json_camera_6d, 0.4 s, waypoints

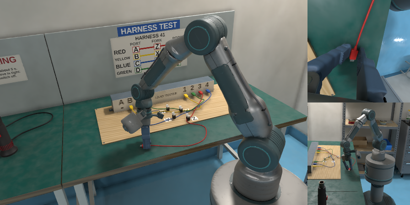R -31 193 1056, 6 97 22, -2 23 -97, 22. Base. Camera 679, -7 -88 -47
{"arm": {"position": [-0.031, 0.193, 1.056], "rotation": [0.998, -0.059, -0.029, -0.015, 0.226, -0.974], "gripper": 0.022}, "base": [0.000, 0.000, 0.000]}

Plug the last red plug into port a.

{"arm": {"position": [-0.030, 0.196, 1.056], "rotation": [0.997, -0.064, -0.032, -0.017, 0.219, -0.976], "gripper": 0.012}, "base": [0.000, 0.000, 0.000]}
